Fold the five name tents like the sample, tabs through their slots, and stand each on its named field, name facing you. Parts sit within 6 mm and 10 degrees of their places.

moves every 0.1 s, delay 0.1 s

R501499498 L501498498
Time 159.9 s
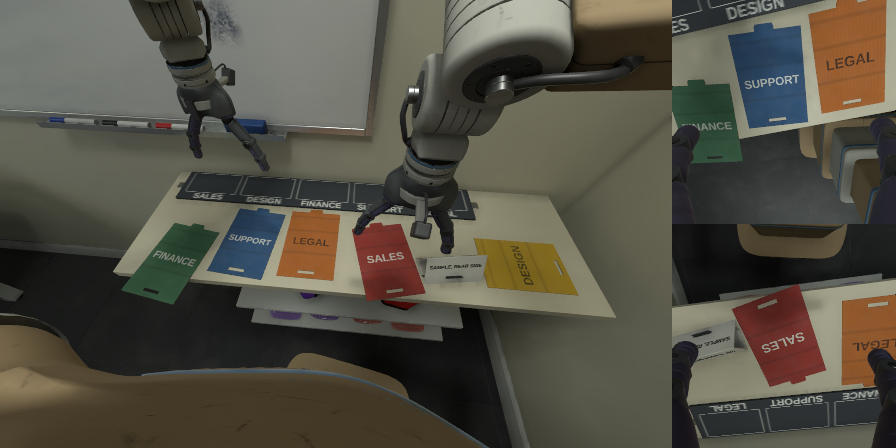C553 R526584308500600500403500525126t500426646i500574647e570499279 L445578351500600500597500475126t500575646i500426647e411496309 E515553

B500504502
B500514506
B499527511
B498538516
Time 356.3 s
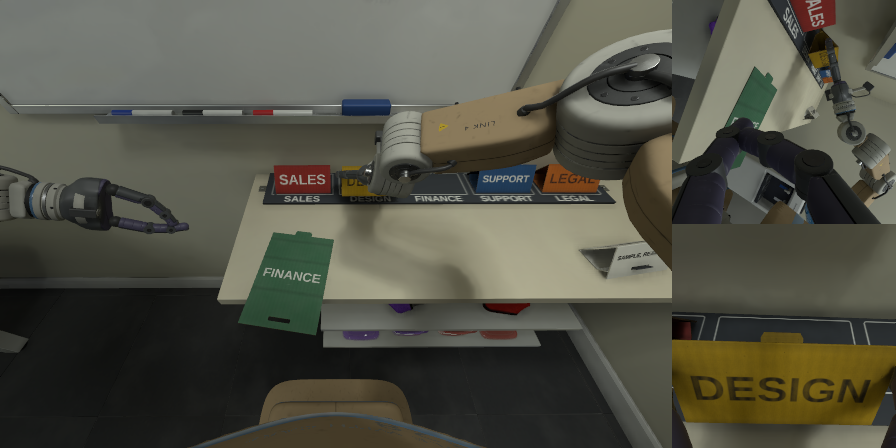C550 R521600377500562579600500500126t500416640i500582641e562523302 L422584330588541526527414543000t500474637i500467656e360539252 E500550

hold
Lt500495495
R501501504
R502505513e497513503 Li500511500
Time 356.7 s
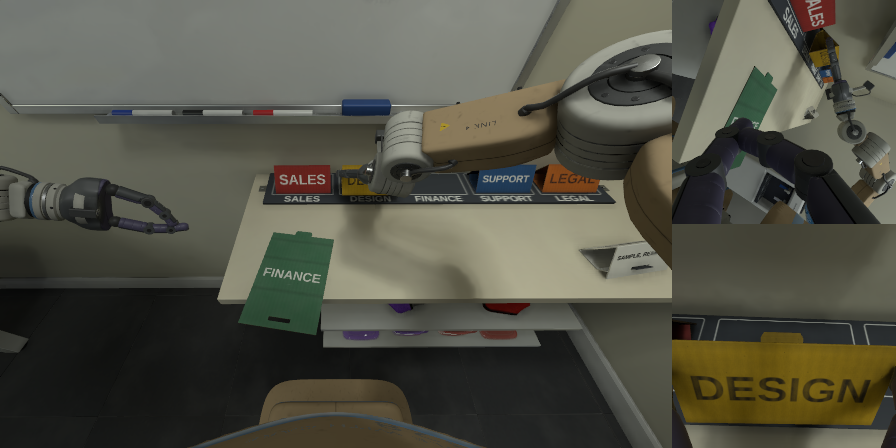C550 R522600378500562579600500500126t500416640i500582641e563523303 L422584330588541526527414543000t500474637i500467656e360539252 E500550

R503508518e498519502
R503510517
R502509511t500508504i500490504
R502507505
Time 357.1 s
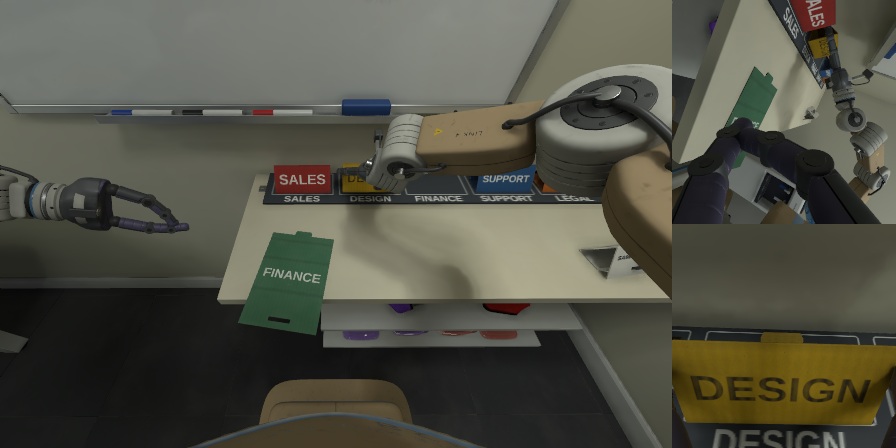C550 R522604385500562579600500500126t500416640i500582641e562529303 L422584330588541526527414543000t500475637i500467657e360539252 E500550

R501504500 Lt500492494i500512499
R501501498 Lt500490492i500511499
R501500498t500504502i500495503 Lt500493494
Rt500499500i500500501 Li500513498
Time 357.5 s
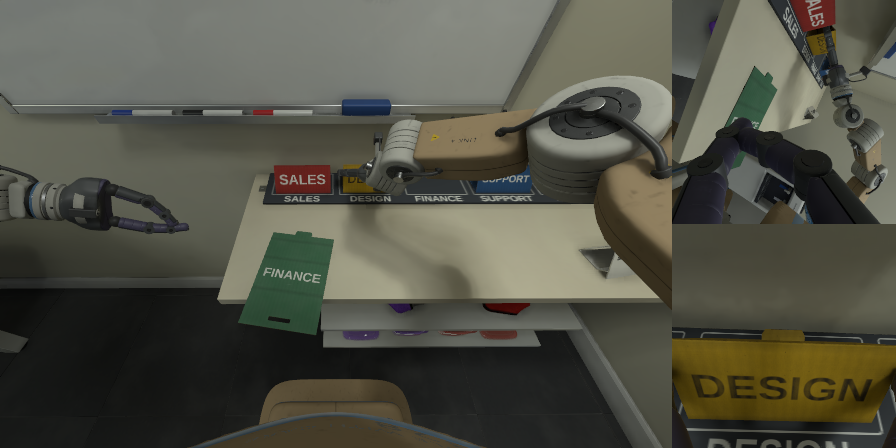C550 R522606386500561579600500500126t500417640i500584641e561531303 L422584330588541526527414543000t500473636i500466656e360539252 E500550

Rt500497498i500502499 Li500512499
Rt500496497i500503498 Lt500494495i500514498
Rt500492494i500507494 Li500511499
Rt500492494i500508494 Lt500494495
Rt500495496 Li500511500
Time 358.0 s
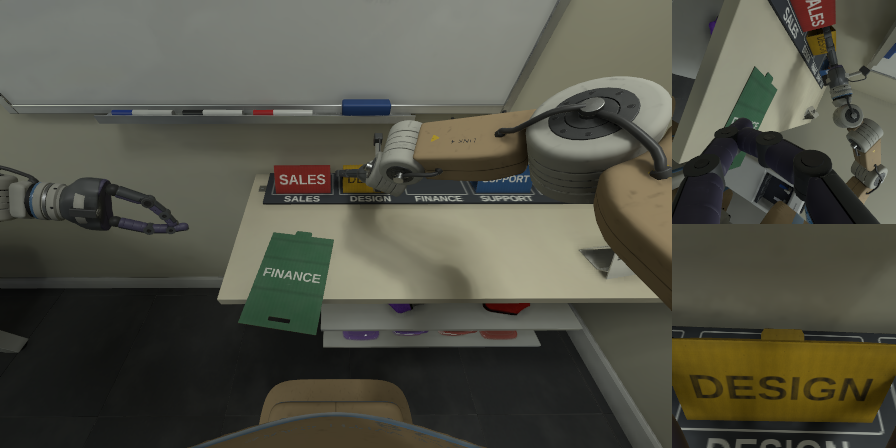C550 R522606386500562579600500500126t500410635i500589637e561531303 L422584330588541526527414543000t500473636i500467656e360539252 E500550

Rt500498499i500503498 Lt500494494
hold
hold
R501491489
R501483478 Lt500494495i500514499
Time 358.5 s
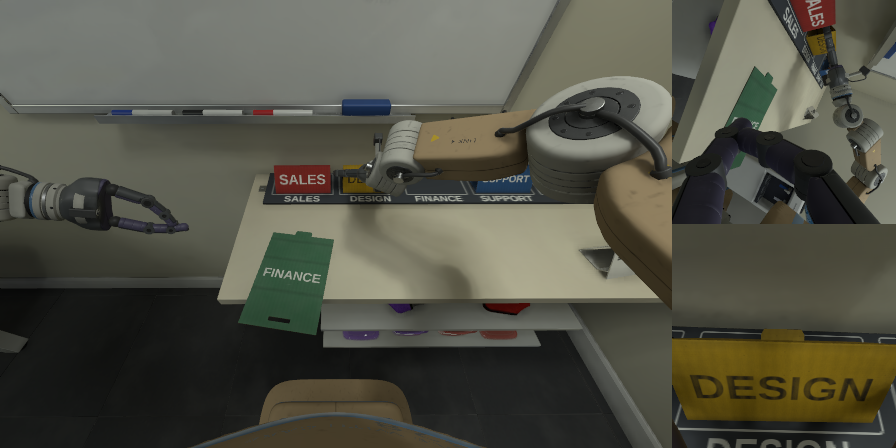C550 R522606386500562579600500500126t500406633i500593634e561531303 L422584330588541526527414543000t500473636i500466656e360539252 E500550

R502476471 Li500512499
R502473469
R501468468 Lt500493494
R497467467499499499500t500507505i500494504 Lt500495496
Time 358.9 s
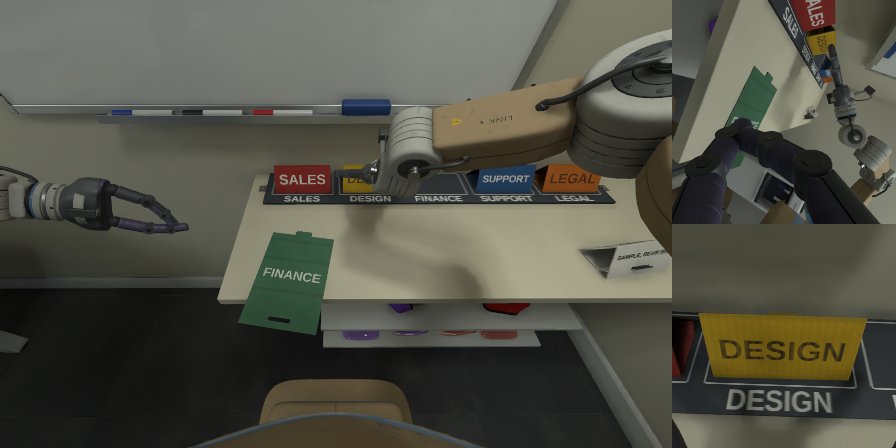C550 R522596373499561579600500501126t500406633i500593634e566523303 L422584330588541526527414543000t500474637i500466656e360539252 E500550

R483484464495493498500t500513509i500488508
R467503461492486497500t500512509
R459512460490482496500t500511507i500488508 Lt500495495
R458514460490482496500t500500499i500498501
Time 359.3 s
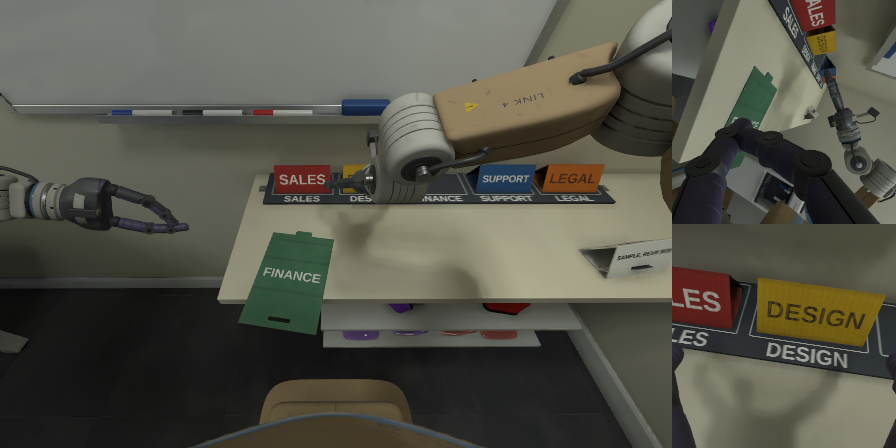C550 R512592358490567573599498516126t500418642i500583641e566515301 L422584330588541526527414543000t500474637i500466656e360539253 E500550

R458514460490481496500t500503501i500493503 Li500511500
R458513460490481497500t500501501i500495503 Lt500495495
R458512460490481497500i500497502
R458513460489481497500t500503502i500498502
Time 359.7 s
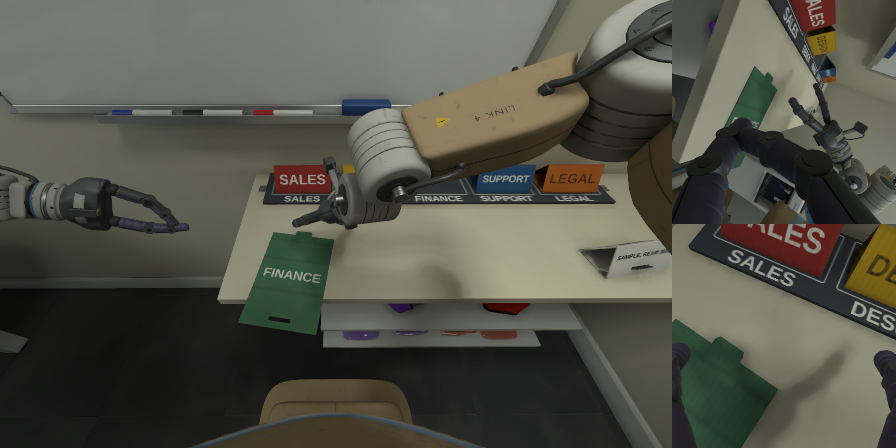C550 R493599340476578558590496543126t500421644i500577645e558516301 L422584330588541526527414543000t500474637i500466656e360539253 E500550

R458514460489481497500i500497501
R461513463491482497500t500507502i500491503 Li500513498
R475507476494489498500t500502501i500497502 Li500511499
Rt500499500i500502500 Lt500493495i500511499
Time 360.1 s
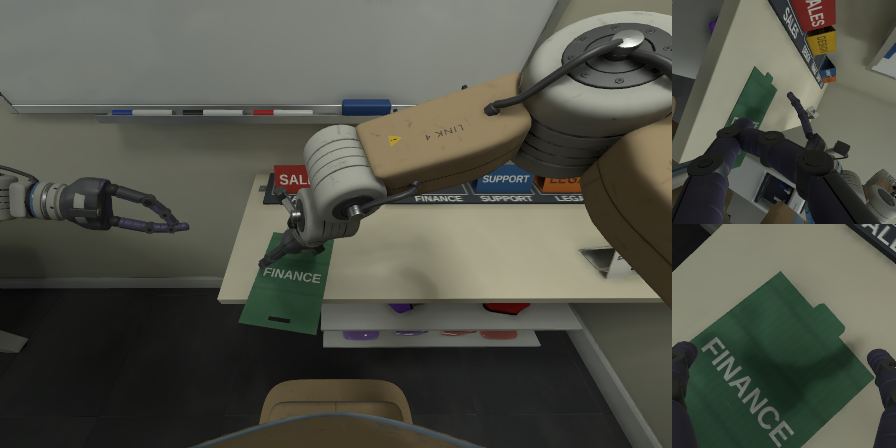C550 R475605324468586539576499565126t500427646i500571647e548520299 L422584330588541526527414543000t500474637i500467656e360539253 E500550

Lt500493495
Lt500493494
hold
hold
R501509499
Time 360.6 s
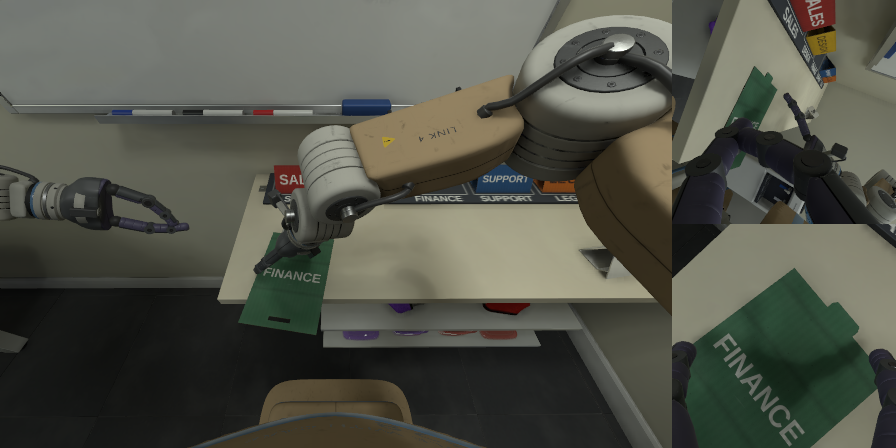C550 R475605323467587537575500566126t500424646i500575647e547520299 L422584330588541526527414543000t500473636i500466656e360539253 E500550

R502519498500499500500 Lt500494495
R502519498
R502514499
R501510499
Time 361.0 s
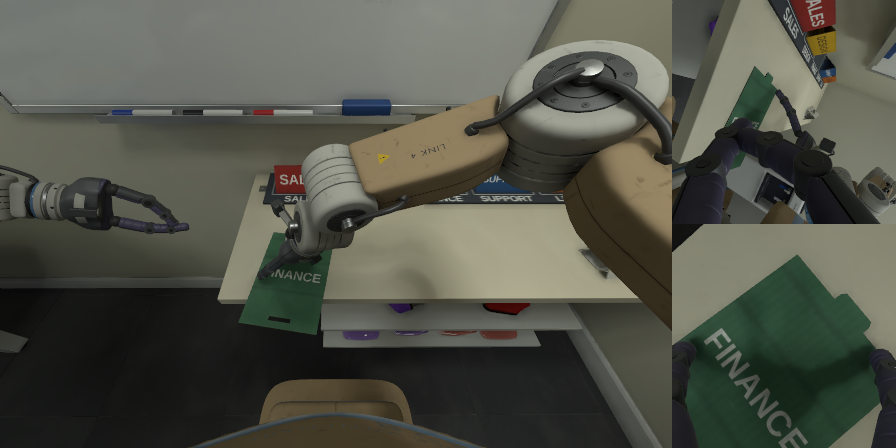C550 R475612323467587537575500566126t500424646i500575647e546524299 L422584330588541526527414543000t500474637i500466656e360539253 E500550

R504507499 Lt500494495
R520505497500498500500 Li500511499
R537505496500497500500
R545504495499496500500e540495508
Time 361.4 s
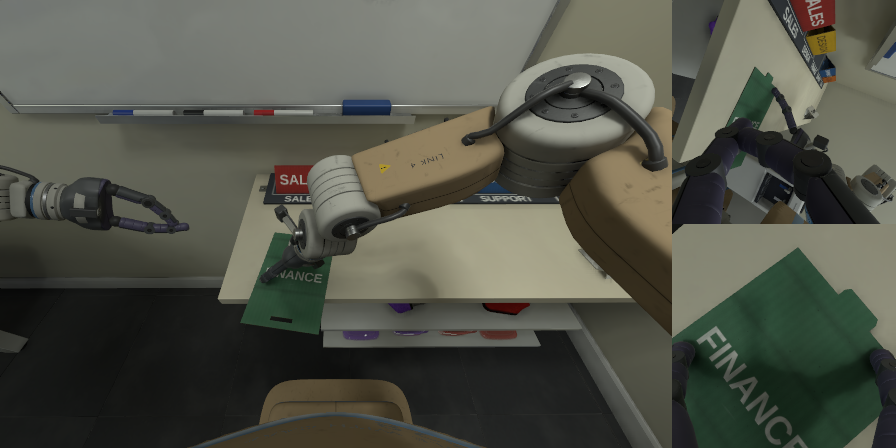C550 R478614323467586537574499567126t500422645i500575646e549526301 L423584330588541526527414543000t500474637i500466656e360539253 E500550

R547504495499496500500t500503501e543496506
R546504495499496500500t500504501i500498500e543498504 Lt500494494
R547504494498496499500t500505502 Li500512500
R546504494498496499500
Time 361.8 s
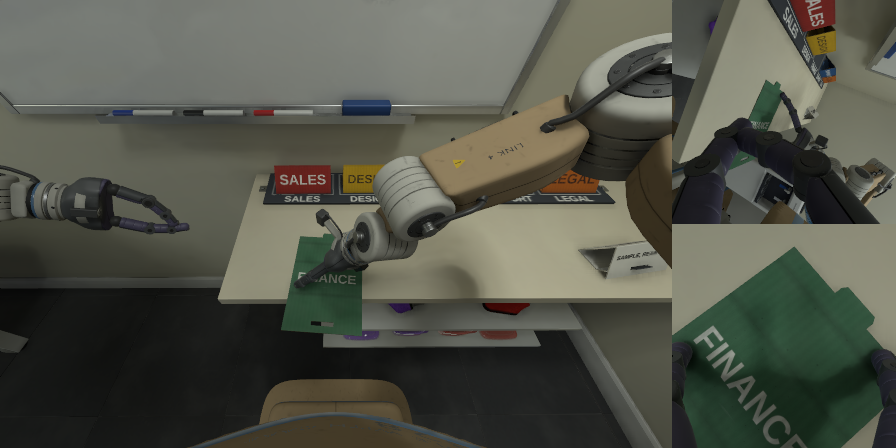C550 R496614322463586536570499572126t500422644i500576646e567523303 L422584330588541526527414543000t500473636i500466656e360539253 E500550

R546504495499496499500t500506503 Li500512500
R546504495499496499500t500506503i500496502
R543504495498496499500t500510504i500491504 Li500513499
R529504496499497499500t500513505i500485505 Lt500494495i500512499
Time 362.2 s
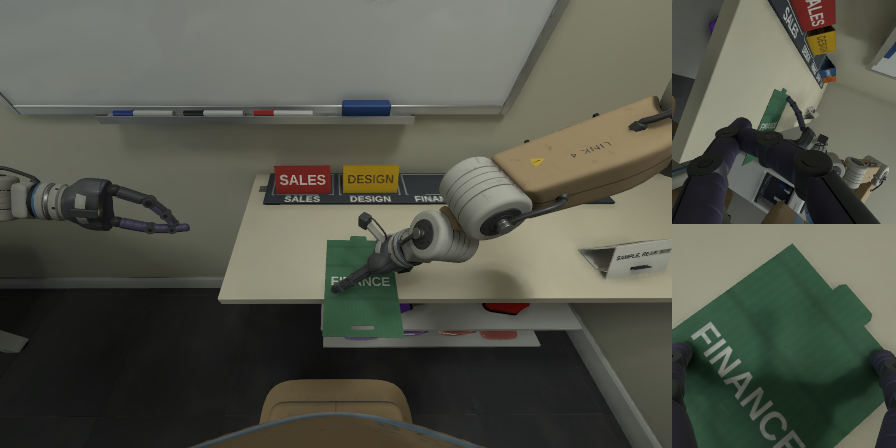C550 R514614320461586534565500576126t500422645i500576645e587523301 L422584330588541526527414543000t500474636i500466656e360539253 E500550

Rt500511504
R505505498t500507502i500490503 Li500513498
Rt500505502i500493503 Lt500494495i500512499
R504504498t500504501i500495502 L506498499t500495496
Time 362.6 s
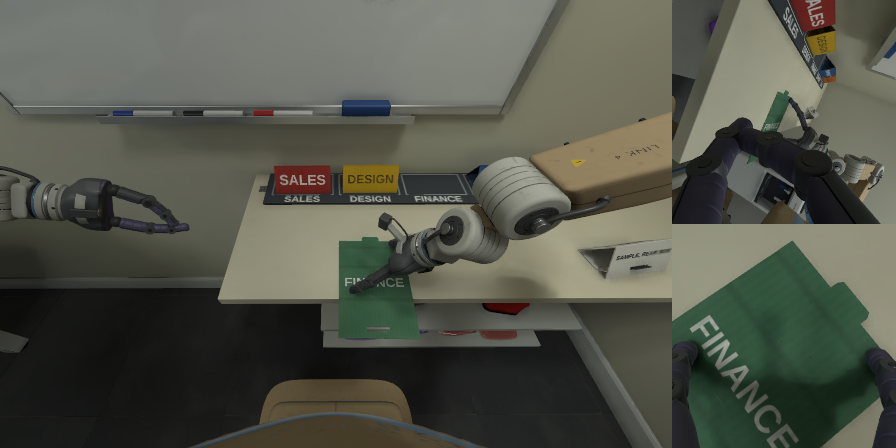C550 R520614320461586533563500577126t500425646i500573647e595523298 L422584330588541526527414543000t500474637i500467656e360539253 E500550

R502497498497502502500t500502501i500498501 L526500502500502500500
R502488498495504507500t500505500i500495499 L548501504500504500500
R509482498493507515500t500511499i500489499 L559501505500505500500t500495495e512505529
R517480495491510521500t500511499i500490499 L561501504500505500500i500511500
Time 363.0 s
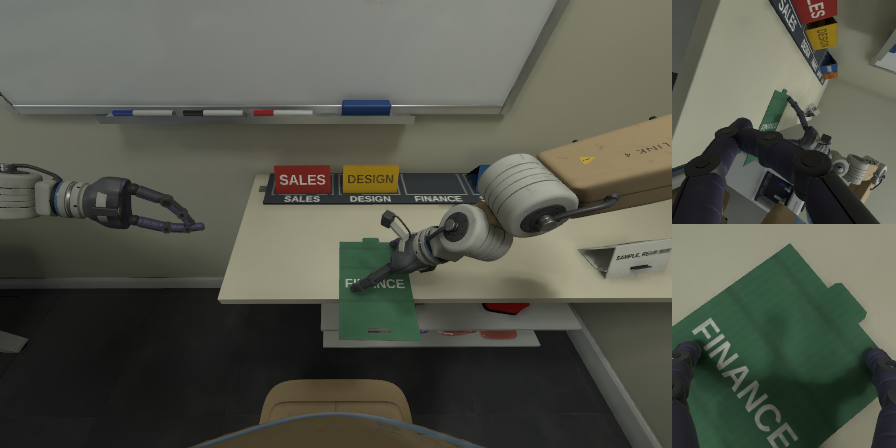C550 R521612319458585531565505576125t500428647i500570647e598522297 L433585331588541523528414543000t500474637i500466656e362541257 E500550

R522481491489511524500t500510500i500489500e559517462 L561501504500505500500
R522483488489511525500t500507500i500488500e553519458 L561502504500505500500
R522487485490512524500t500506500i500488500 L559502504501505500500
R522490482490512524500t500506500i500489500 L558502505501505500500i500512499
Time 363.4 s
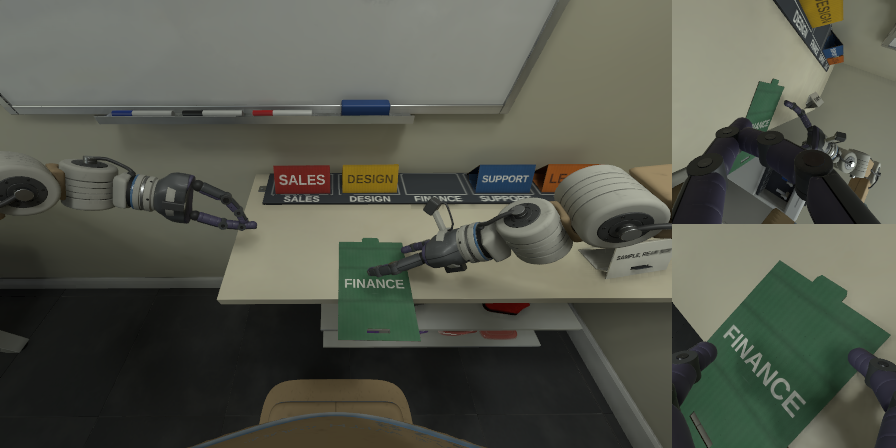C550 R528604316436572527569538561098t500441646i500556647e621528282 L459586333590541515532414541000t500474637i500466656e369543271 E500550

R522492478489511524500t500506500i500489500 L559502505500505500500i500513498
R522494475490511524500t500507500i500495500 L559504505500505500500i500511499
R522496474490511525500t500508500i500495500 L558509505500505500500t500495496i500511499
R522498473489511525500t500509500i500498500 L556515504500504500500t500495496
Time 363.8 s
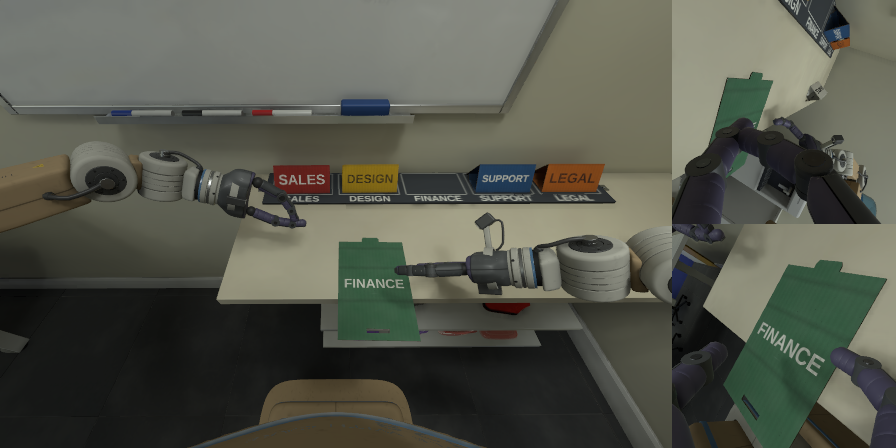C550 R537600307420551531560569541077t500449646i500543647e636538259 L484588336591540508535414538000t500474636i500467656e383547286 E500550

R520501474490511524500t500498500i500496500 L554519504501504500500t500495495
R518508476490511523500t500501500i500490499e503513475 L551521505501504500500i500511500
R514526480490511523500t500502500i500499500e497525499 L542524504501503501500
R510543485491510521500i500502500e489541518 L529525502501502501500
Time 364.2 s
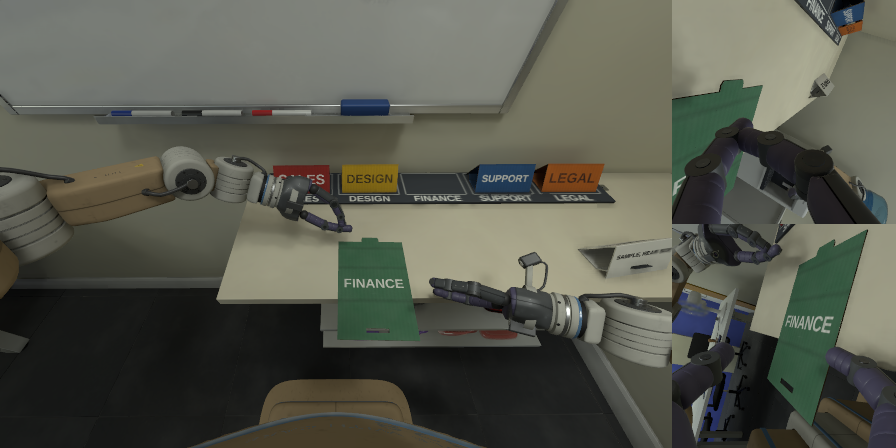C550 R546600297412526539536591520069t500453646i500539647e640543242 L508596338592540501538414535000t500474636i500467656e404552297 E500550

R505555489492509518500t500501500i500503500 L514523501
R499559491493508516500t500502500i500503500 L503518500i500513499
R487556492495506514500 L499513499t500493494i500511499
R474550493495506512500 L499510498t500492494
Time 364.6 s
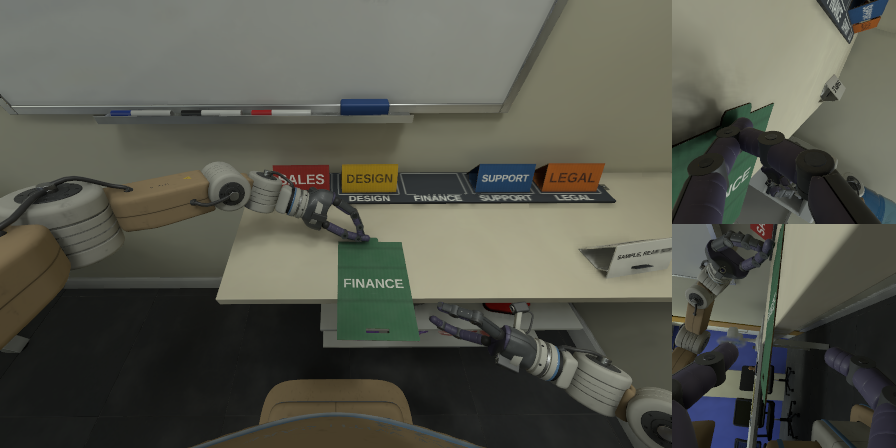C550 R549622293413508549512599505066t500457646i500540646e633564249 L516606339591541499539414534000t500475636i500467656e414557298 E500550

R456531497496505507500 Lt500494495i500511499
R442513500 L499506499t500493493i500512499
R436503502 Lt500492492i500514499
R441500502 Lt500491492i500516499
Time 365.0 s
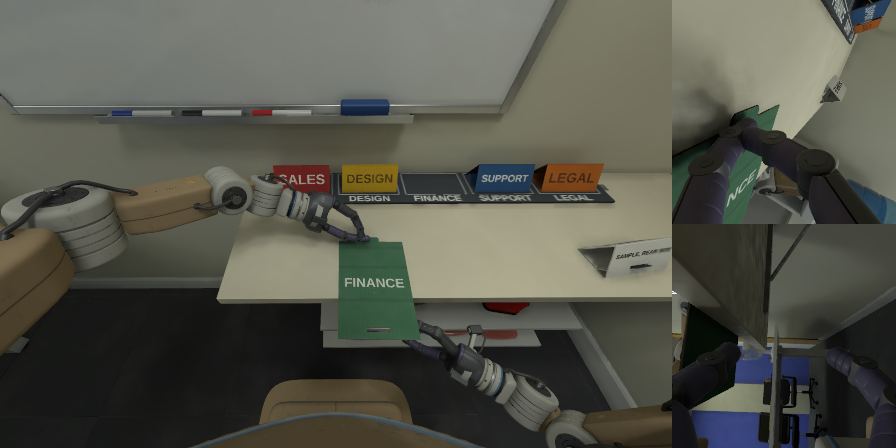C550 R533636292415500553500600500066t500458646i500541647e617586250 L516607339591541499539414533000t500476638i500471656e415558299 E500550

R465499501 L500505499t500492493i500517499
R487499499500500500500 Lt500490491i500519499
Lt500487488i500520498
Lt500489490i500521498
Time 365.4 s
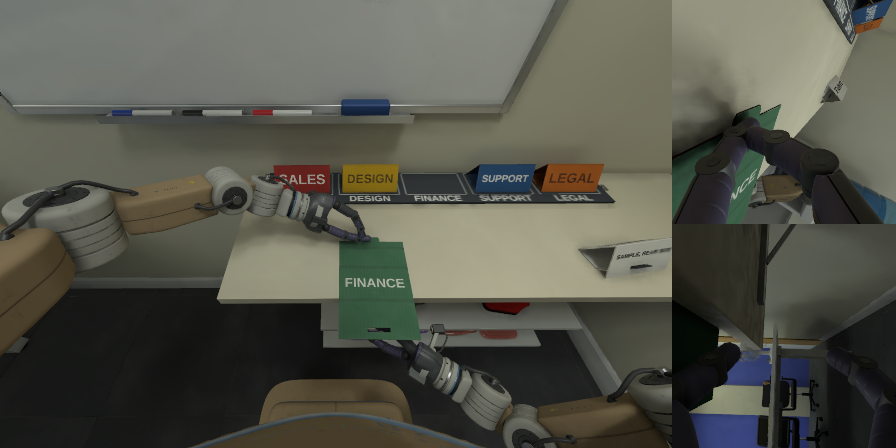C550 R517636293416500554500600500066t500458646i500541647e609592253 L516607339591541499539414534000t500479639i500473657e416558299 E500550

Lt500489490i500512500
Lt500489490i500505500
R500499500 Lt500486488i500503500
Li500509499
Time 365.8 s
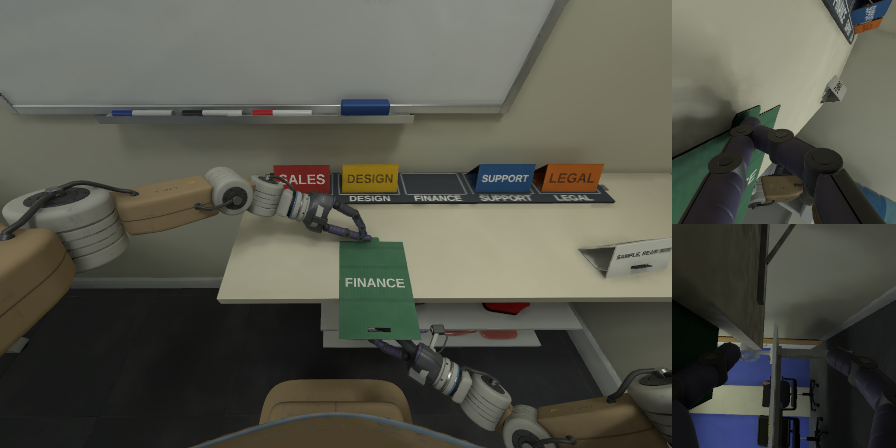C550 R517636293416500554500600500066t500458646i500541647e609592253 L516607339591540499538414533000t500482641i500473658e416558299 E500550

Lt500484486i500512499
Lt500486488i500514498
Lt500485487i500515498
Lt500483485i500510499
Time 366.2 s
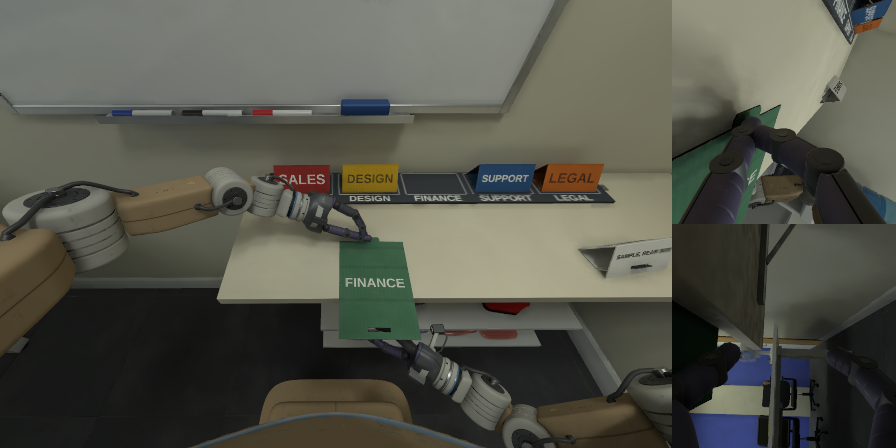C550 R517636293416500554500600500066t500458646i500541647e609592253 L516607339591540499538414534000t500482640i500474658e416558299 E500550

R500488498499500500500e505493506 L500504499t500486488i500508500
R501470494498501500500e516483509 L499505499t500486488i500506500
R501457495496501500500 Li500507500
R500452499493500500500 Li500510499
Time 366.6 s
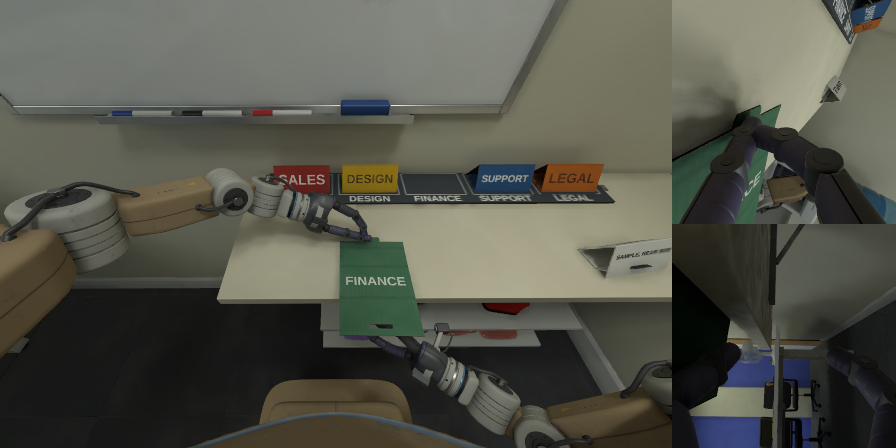C550 R517628291416502555500600497066t500458646i500541647e612589255 L516608339592540499538414533000t500483640i500475658e416558299 E500550

R500450506491499501500 Li500512499
R500451512490499501500
R500453519490499501500 Lt500485487i500514499
R500458524490499501500 Li500517498
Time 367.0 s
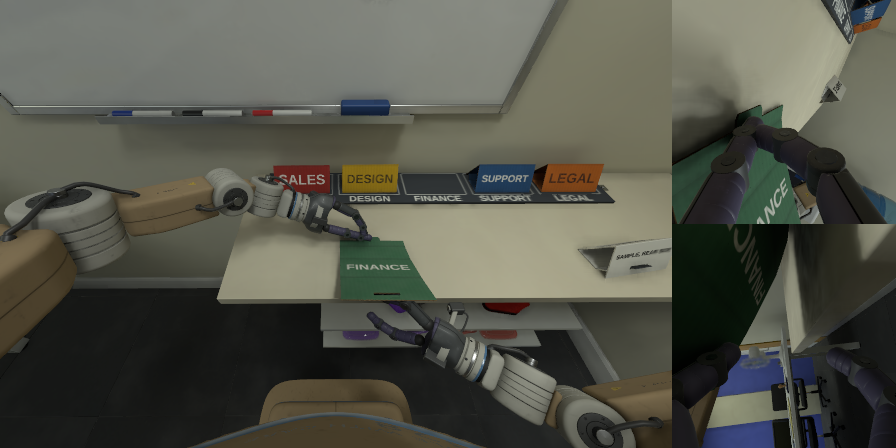C550 R517608295416509554500599483066t500459646i500541647e623576259 L516608339592540499538414533000t500484641i500476658e416559299 E500550

R500461530490500501500e510466519 Li500505500
R500465535490500500500 Lt500482485i500501500
R500471539490499500500 Lt500483486
R501476543490500500500 Lt500484487i500503500
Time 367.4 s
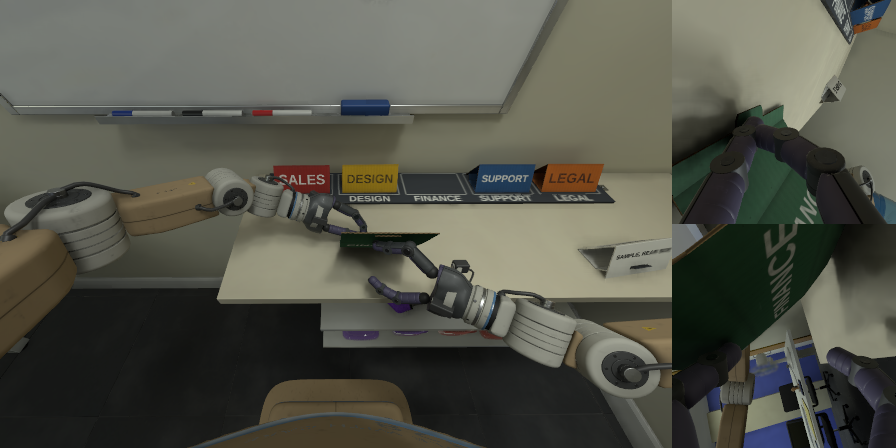C550 R517592309416517552499595468065t500459646i500541647e627562266 L516607340592540499538414533000t500483640i500475658e416558299 E500550

R501484545490500500500 Li500505500
R501491547489500500500t500498499
R501496542490500500500e489481521
R500500531493500500500 Li500507500
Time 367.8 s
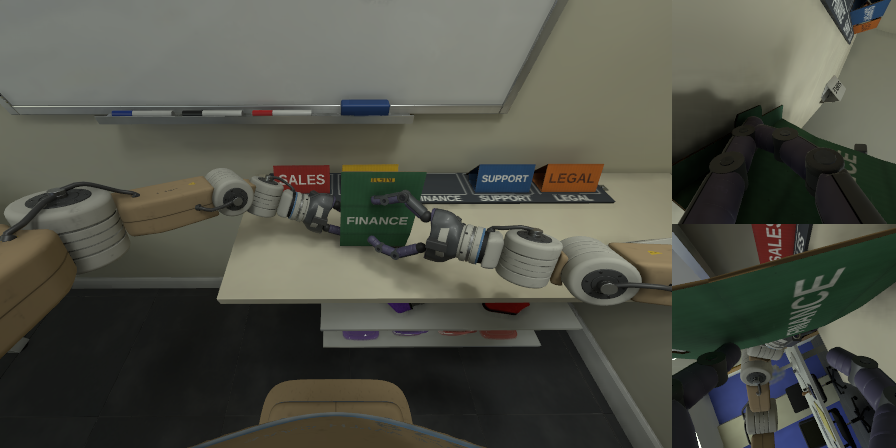C550 R518587329416524548499589454066t500459646i500541647e626550274 L516607339592540499538414533000t500483641i500475658e416559298 E500550

R500501519495500500500t500499500 Li500509499
Li500510499
R500498490502501499500t500500501 Lt500481483i500506500
R499496468507501499500 Lt500482484i500504500
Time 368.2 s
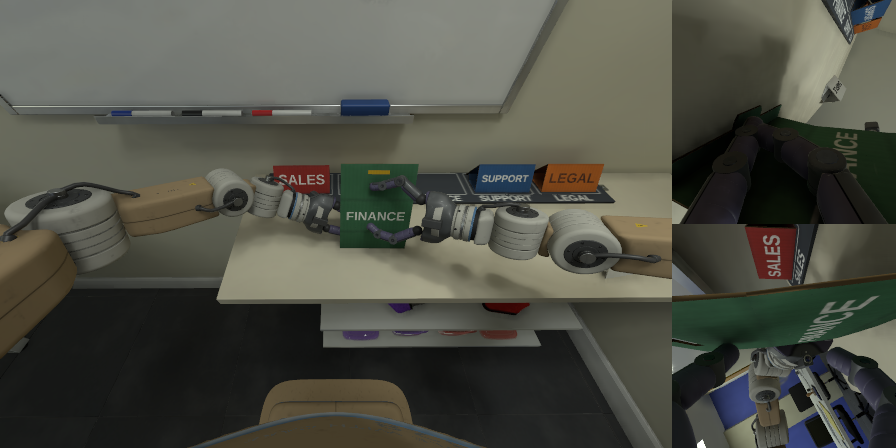C550 R518588336416526547499586449067t500457645i500541647e623547278 L516608339592540499538414533000t500484641i500475658e416559298 E500550

R498498454510500500500 Lt500483486i500502500
R499504450511500500500 Li500506500
R499511453511500500500t500501500 Li500508499
R498518454511500500500 Li500510499
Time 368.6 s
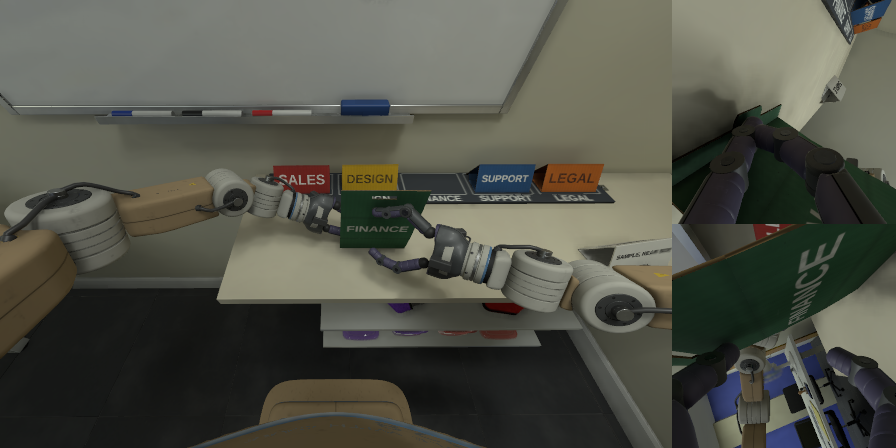C550 R518589317416521551500592462067t500458646i500541647e627552271 L516608339592540499538414533000t500483640i500475658e416559298 E500550

R498525457511500500500e496532485 Li500514499
R498531461511500501500e492534485 Li500518498
R499535467511500501500e490534485 Li500516498
R499540472510500500500 Li500505500
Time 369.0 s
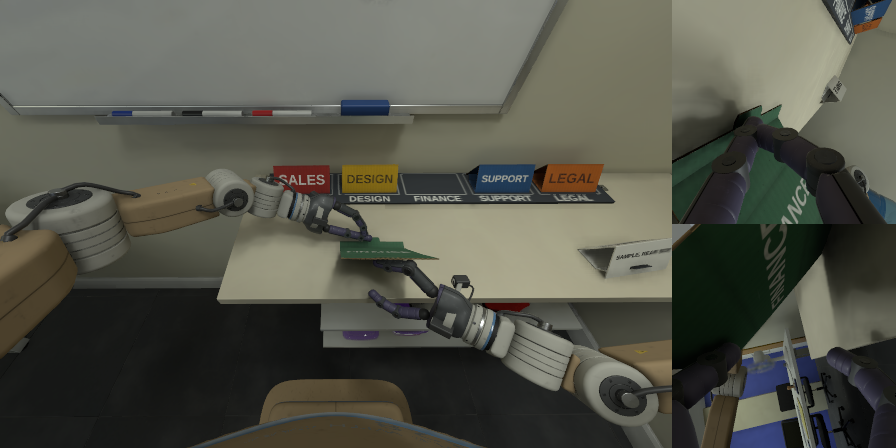C550 R518601300416512553500597477066t500459646i500541647e626566263 L516608339592540499538414533000t500484641i500475658e416559298 E500550

R499533479508500500500 Lt500480482i500503500
R499514490504500500500 Lt500482484
Lt500482484i500502500
Lt500484486i500506500
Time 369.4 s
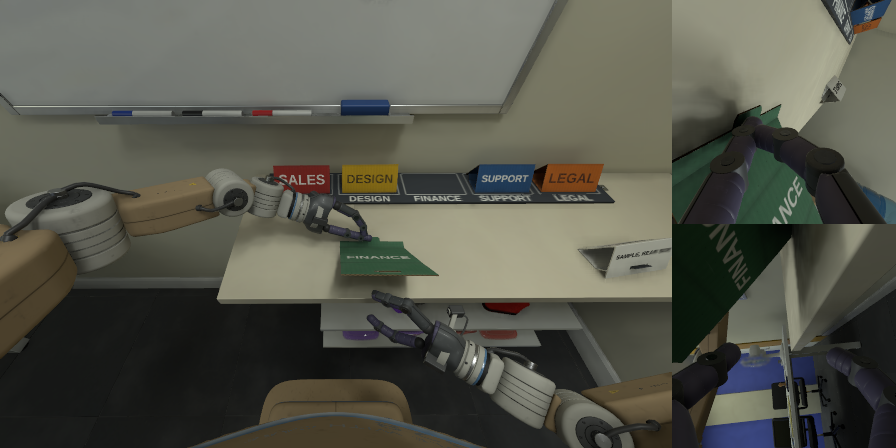C550 R517611293416507554500599486066t500459646i500541647e622577259 L516608339592540499538414533000t500483640i500475658e416559299 E500550

Li500508499
Li500510499
R499502499501500500500 L499504499i500514499
R496516496504500500500 L502499500i500517498
R492530493506499500500 L504495500i500520497
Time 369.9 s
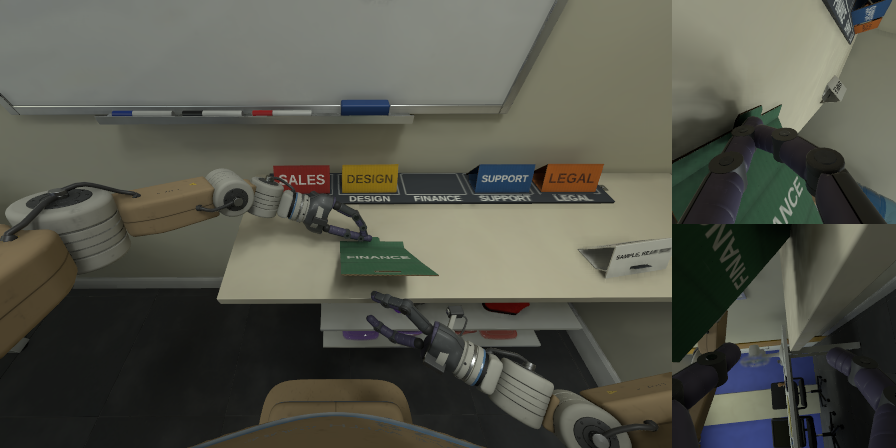C550 R517613293416507554500599488066t500459646i500541647e622577259 L516608339592540499538414533000t500483641i500475658e416559299 E500550

R489536494507499500500 L504492498t500483485i500510499
R488537497507500500500 L502490494500500500500t500484486i500509499
R487538500506501499500 L499490492t500483485i500509500
R488535502503501499500 L497492490i500508500
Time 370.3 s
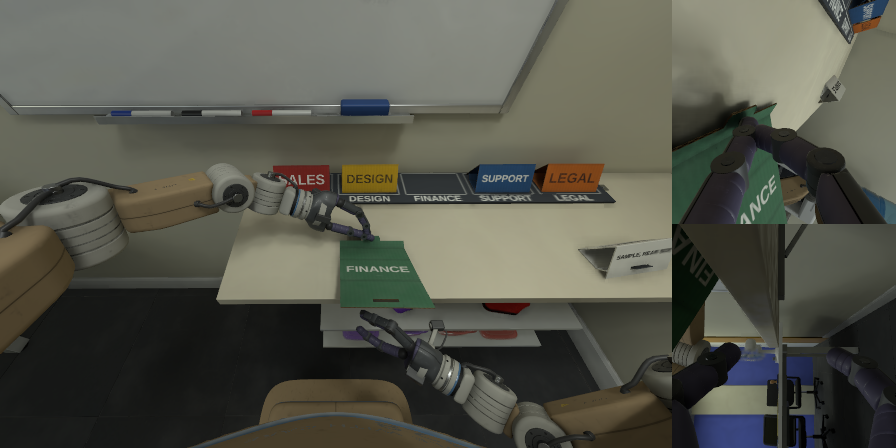C550 R512628291415500553499600498066t500459646i500541647e612588256 L518605338591541499539414534000t500483640i500471658e416557299 E500550

R492521501 L492494486t500486488i500507500
L485497483i500513499
L479500484500500498500t500488490
R500500500500500499500 L476503487500500497500
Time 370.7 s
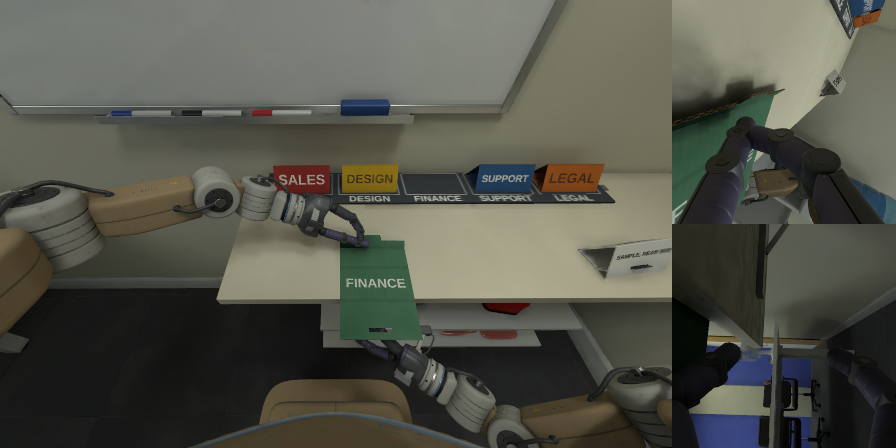C550 R510636292416500554499600500066t500459646i500541647e605594254 L513603332591541500539414534000t500480639i500469658e409557297 E500550

L478506490
R500496498t500498500i500502500 L483508492500501498500t500489491
R500483488498500500500e509493504 L491509495t500489491i500510499
R500469481495500500500 L497509498i500513498
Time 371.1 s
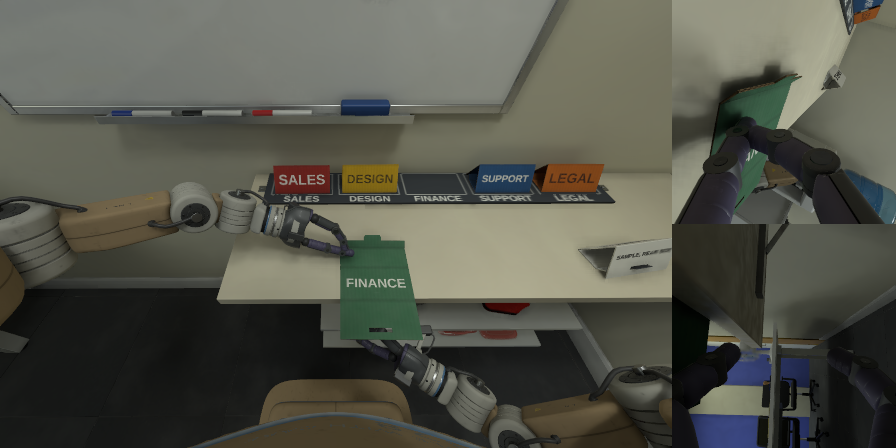C550 R510635291416500554500600500067t500458646i500542647e605594254 L505606329593538500536413534000t500480639i500470658e400559293 E500550

R500457487491500500500 L499507498t500486489i500510499
R500451498488500501500 Lt500486488i500510499
R500451508486499501500 L500504499t500489490i500511499
R499453515484499501500t500499500e519469520 Lt500488489i500512499
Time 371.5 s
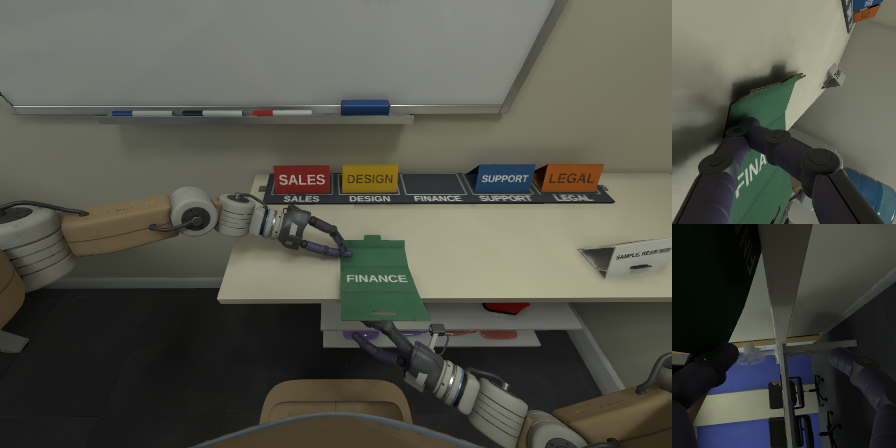C550 R510617288416509554500599484069t500457646i500543646e615586257 L505607329593537499535412533000t500479639i500473657e399561293 E500550

R499457522483500501500e514467524 Li500514499
R500461528483502500500e511464527 Li500516499
R500469533483502499500 Lt500485486i500513499
R499476537483503499500 Lt500488489i500510499
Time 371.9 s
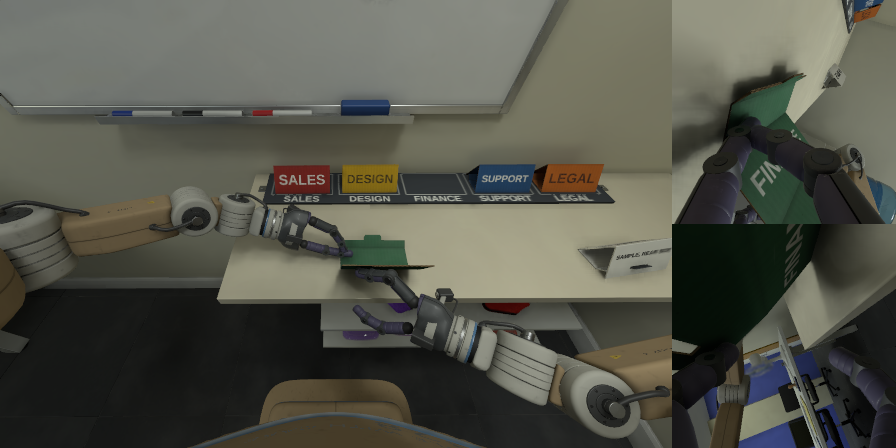C550 R510600299417522551500591459069t500457646i500543646e621572267 L505608329593537499535413533000t500481640i500473658e400561292 E500550

R500484542484505497500t500498500 Lt500487488i500508500
R500492545486507495500 Lt500486487i500509500
R500501544489509493500e484466530 Lt500488489
R499507539491509493500e480472528 Lt500487488i500507500
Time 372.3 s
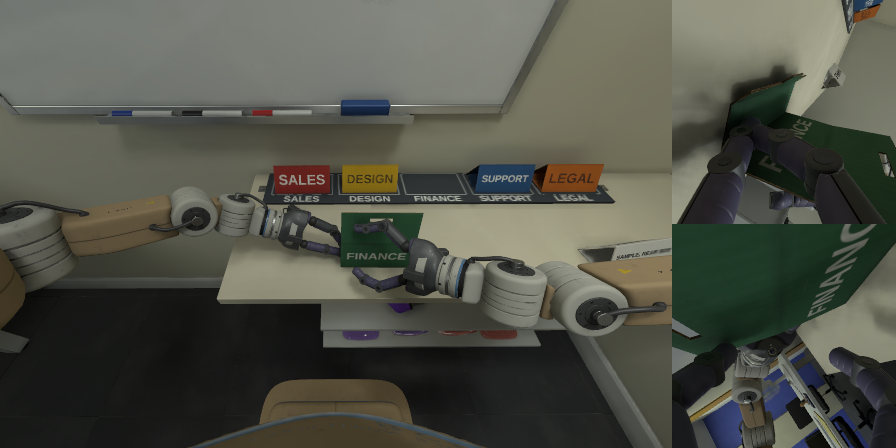C550 R510595317423537551499580440070t500456646i500543646e620554279 L505608329593537499535412533000t500482640i500474658e400561292 E500550

R499507527488507494500e481472523 Lt500486488i500504500
R499504515484505495500
R500503509483505494500 Lt500484487i500505500
R500504507483505494500 Lt500482485i500508499
